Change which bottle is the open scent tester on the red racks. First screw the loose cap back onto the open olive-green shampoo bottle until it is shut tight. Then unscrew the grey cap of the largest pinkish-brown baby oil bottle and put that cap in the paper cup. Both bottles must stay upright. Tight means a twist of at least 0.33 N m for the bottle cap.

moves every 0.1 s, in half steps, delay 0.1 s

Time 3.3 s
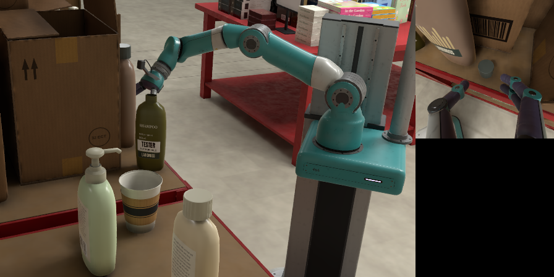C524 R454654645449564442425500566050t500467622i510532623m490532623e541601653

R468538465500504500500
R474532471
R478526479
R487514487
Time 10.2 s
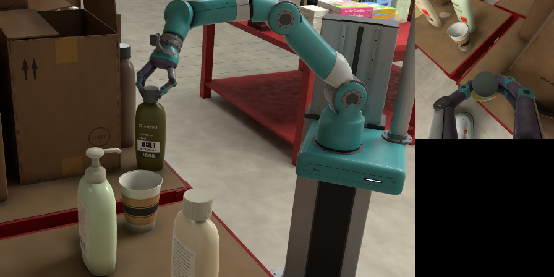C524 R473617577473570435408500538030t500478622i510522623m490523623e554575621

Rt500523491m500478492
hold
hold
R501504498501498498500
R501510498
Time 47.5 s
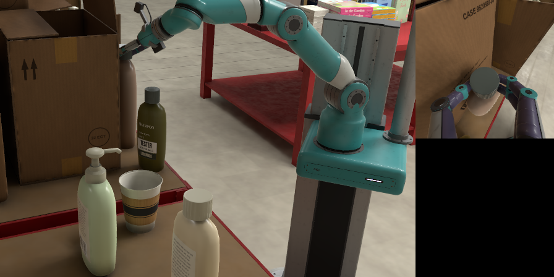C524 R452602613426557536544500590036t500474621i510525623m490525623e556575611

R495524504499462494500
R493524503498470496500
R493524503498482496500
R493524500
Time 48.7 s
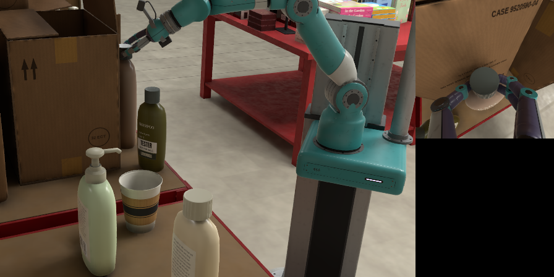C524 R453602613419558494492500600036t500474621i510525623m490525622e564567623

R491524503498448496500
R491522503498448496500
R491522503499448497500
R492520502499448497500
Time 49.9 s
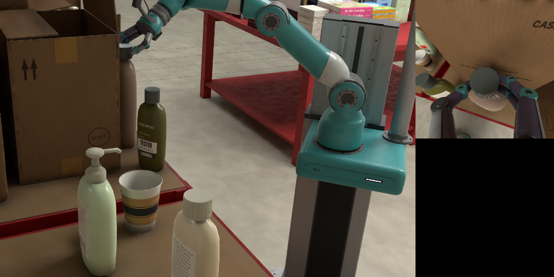C524 R452601614441557443430500572036t500474621i510525623m490525622e549580636

R501500498501500498500t500499500i500501500m500501500
R501500498501502498500t500498500i500502500m500502500
R499500497500520500500t500497500i500503500m500503500
R501500496500542500500t500496500i500503500m500503500
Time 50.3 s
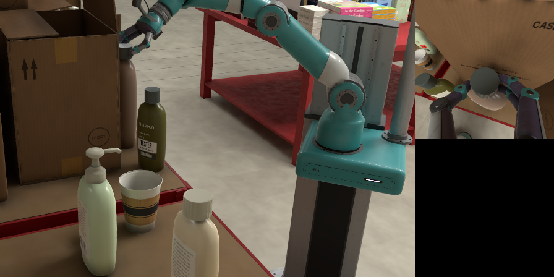C524 R453601614441558444431500572040t500472622i510527623m490527623e550580636

R506500494500560500500t500493500i500506500m500506500
R506502494501570498500
R504502493503572499500t500497500
R501498491502568501500
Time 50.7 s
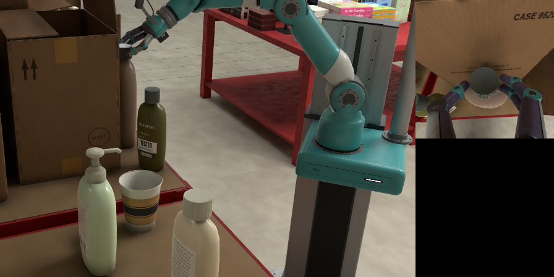C524 R453602614425559469463501593051t500466622i510532623m490532623e561569629

R499496490501562503500
R499498490502566501500t500500501
R496498492502576501500
R494496494503582502500
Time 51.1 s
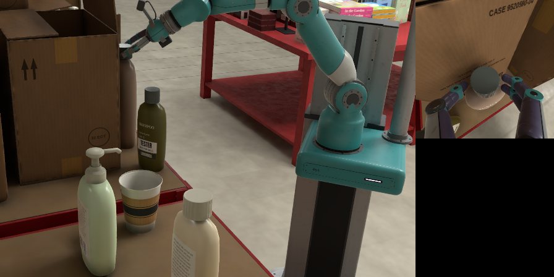C524 R453602613420559506508501600054t500465622i510534623m490533623e564567620

R493494496502574504500
R497496498501556503500
R501500498502532501500
R503502499502512501500
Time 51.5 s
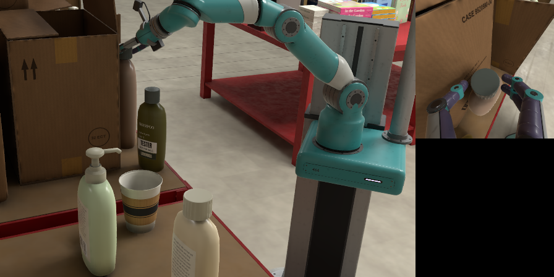C524 R452601612431558544554501584054t500465622i510534623m490533623e553579609

hold
hold
R497500501
hold
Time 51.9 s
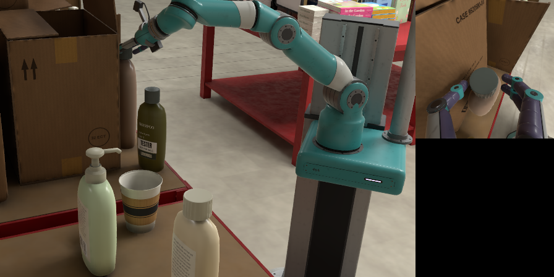C524 R453601612433558547558500581054t500465622i510534623m490533623e551581607

hold
R500500500500504500500t500505500i500495501m500495501
R501500498500508500500
Rt500505499i500495500m500495500
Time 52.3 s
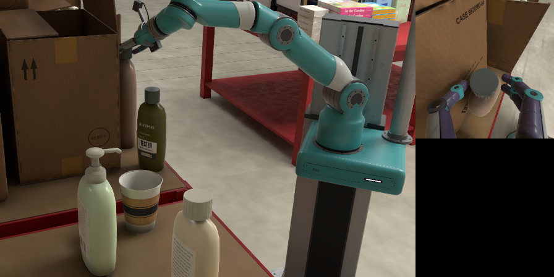C524 R452601612434557548559500581052t500466623i510533623m490532623e550582607

Rt500505500i500495500m500495500
Rt500505500i500495500m500495500
Rt500505500i500495500m500495500
Rt500499500i500494500m500498500
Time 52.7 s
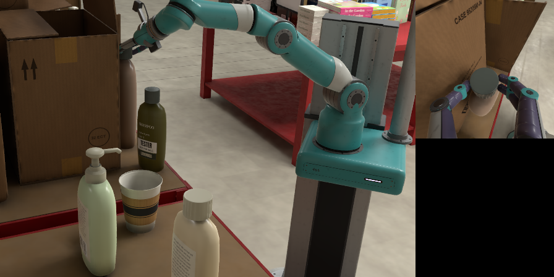C524 R453601612435558550561500579040t500472622i510527624m490526623e549584606

Rt500509497i500493498m500493498
Rt500519494i500486496m500486496
R498502499t500527490i500481494m500481494
R497508501
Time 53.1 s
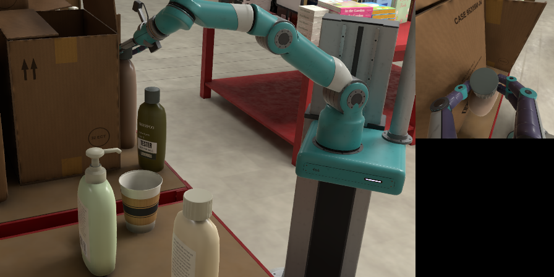C524 R452601612435558550561500579037t500473622i510525623m490525623e549584606

R496514499501498498500i500480494m500480494
R494518501499488497500
R493520503499476497500
R497520505499462497500
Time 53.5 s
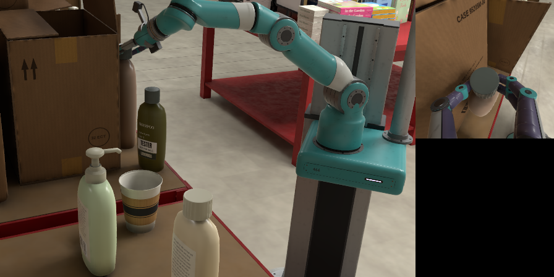C524 R452601612432557546556500583036t500474621i510525623m490525623e550582607

R497522505498450496500
R497522505498444496500
R495522504498444496500
R495522504498444496500
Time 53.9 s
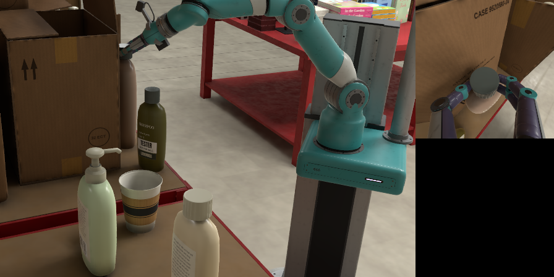C524 R453601613421557521525499597036t500474621i510525623m490524622e560570615

R494524506498444496500
R494524506498444496500
R493522507499444494500
R491522506499444494500
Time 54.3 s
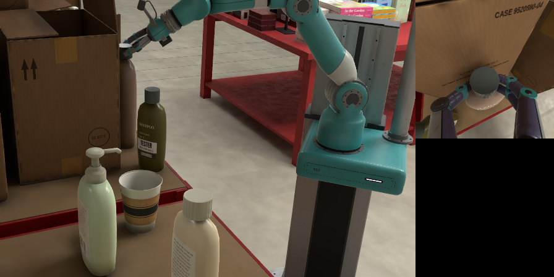C524 R453601613419558488486500599036t500474621i510525623m490524622e564566623

R491522503499444497500
R491520503498442499500
R492518502497444498500
R490518501498452496500
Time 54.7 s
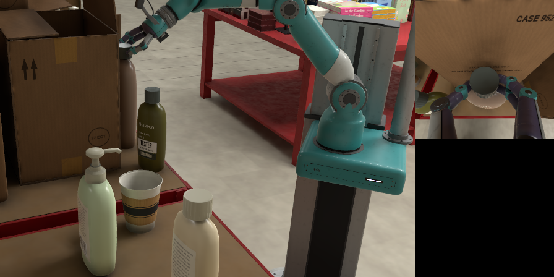C524 R453601614430558458449500586036t500474621i510525623m490524622e559570630

R491518499499464497500
R494518498499480497500
R494518498499492497500
hold
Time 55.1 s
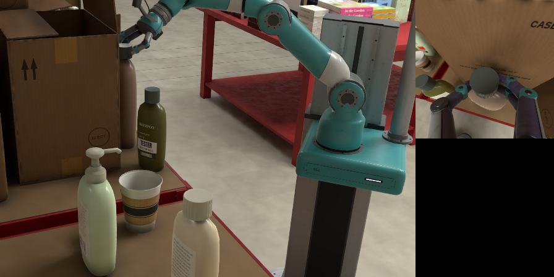C524 R452601614440558445432500573036t500474621i510525623m490524622e550579635

hold
R497508498t500519494i500485496m500486496
R499500497501498498500t500507498i500495499m500495499
R499500497t500499500i500501500m500501500
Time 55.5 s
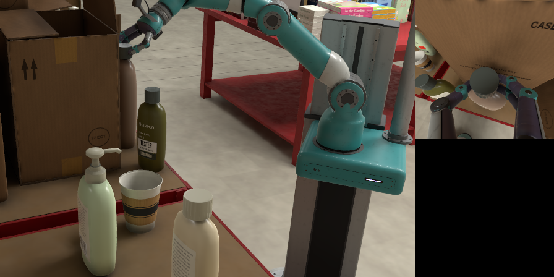C524 R452601614441558444432500573037t500474621i510525623m490525622e550579636

R501500498500504500500t500498500i500502500m500501500
R501500496499522502500t500497500i500503500m500502500
R502502494499542502500t500496500i500504500m500504500
R504502493499556502500t500493500i500506500m500507500
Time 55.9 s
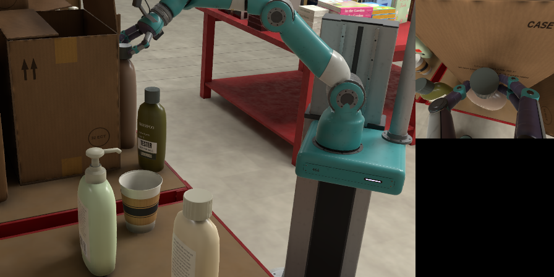C524 R452601614435558450439500579043t500471621i510528623m490527622e553576634

R505500496499564502500t500495500
R505500496499564504500t500497501m500504501
R504498493499560504500
R501498491499554504500
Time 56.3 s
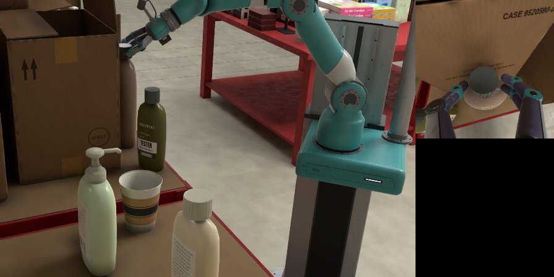C524 R453601614419556482479500598054t500465622i510533623m490534623e564567627

R498498492502552504500
R497498493502554504500
R497498493502568504500
R494496494503582507500
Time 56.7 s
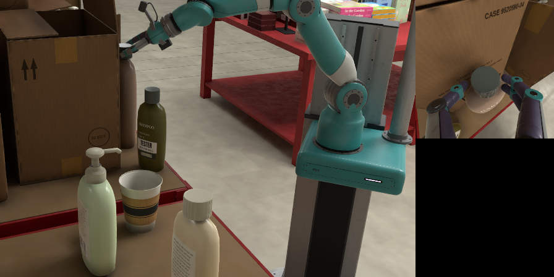C524 R453601613417555513516500599054t500465622i510533623m490534623e565566619

R493494493503580509500
R496496495504566508500
R501498498502540504500
hold
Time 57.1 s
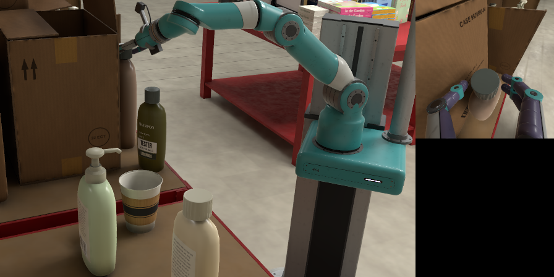C524 R452601612432551552561500579054t500465622i510533623m490534623e553579607

R502500501502504501500
hold
hold
hold
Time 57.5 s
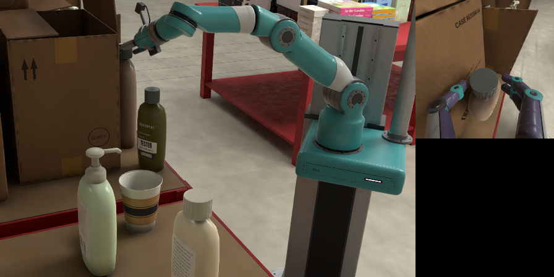C524 R453601612433550555564500577054t500465622i510533623m490534623e551583605

R497500501500504500500t500503500i500497500m500497500
R498500499500508500500t500505500i500495500m500495500
Rt500505500
Rt500505500i500495500m500495500
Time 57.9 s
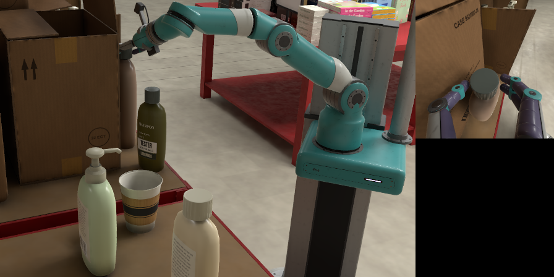C524 R452601612435550557566500575048t500468622i510530623m490531623e549585604

Rt500505500i500495500m500495500
Rt500505500i500495500m500495500
Rt500500499i500495500m500495500
Rt500505499i500496500m500496499
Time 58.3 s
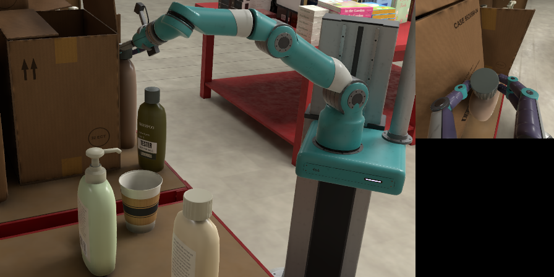C524 R452601612435550557566500575040t500472623i510527623m490527624e549586604

Rt500515496i500490498m500489497
Rt500525492i500483495m500483495
R497508501t500526490i500481494m500481494
R496514499501498498500t500526490i500480494m500480494
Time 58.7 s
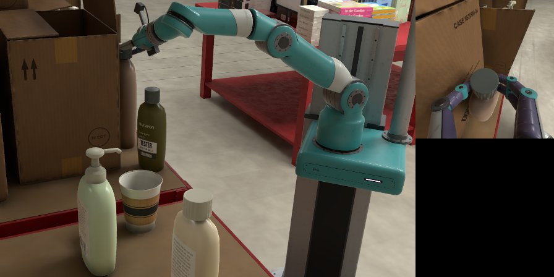C524 R452601612435550557566500575037t500474622i510525623m490525623e549586604

R497518501501488498500
R496518502499476497500
R498518503498462496500m500479494
R497520505498452496500
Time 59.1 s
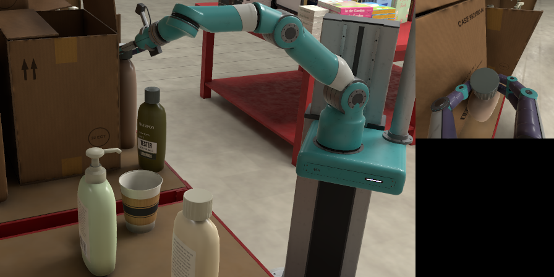C524 R452601612429550550557500582037t500474622i510525623m490525623e552580606

R498520506498446496500
R497522505498446496500
R497522505498444496500
R498524503499446494500
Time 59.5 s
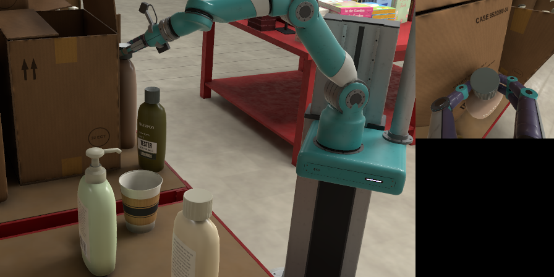C524 R453601613416550520523500597037t500475622i510526623m490526623e562568615

R495522504498452496500
R495522504499460497500
R495524504499464497500
R494524506501462496500
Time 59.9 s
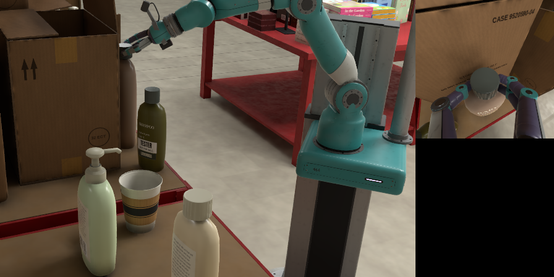C524 R453601613414550493491499600037t500475622i510526623m490526623e566565623

R492522504499458494500
R491522503498452496500
R491520503498448496500
R491520503498444499500
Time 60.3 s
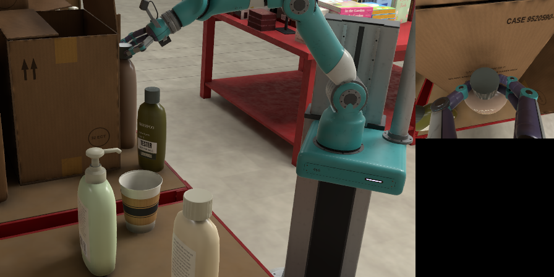C524 R453601614420551467462500593037t500474622i510525623m490525623e564567628

R491518503498444499500
R491518503499448497500
R492518502499458497500
R493518500499472497500
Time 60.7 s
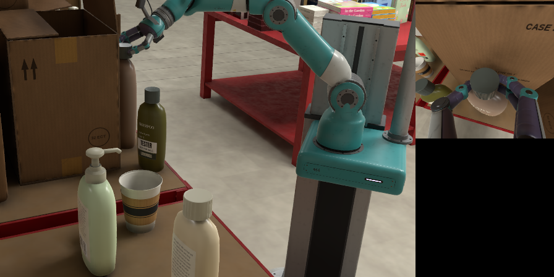C524 R452601614437551441431500573037t500474622i510525623m490525623e554575635

hold
hold
hold
R498508499501498498500
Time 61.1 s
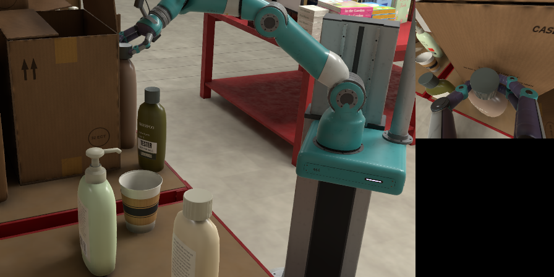C524 R452601614442550436426500567037t500474622i510525623m490525623e549581638

R500498500500498500500
R501494498
R501490498
hold
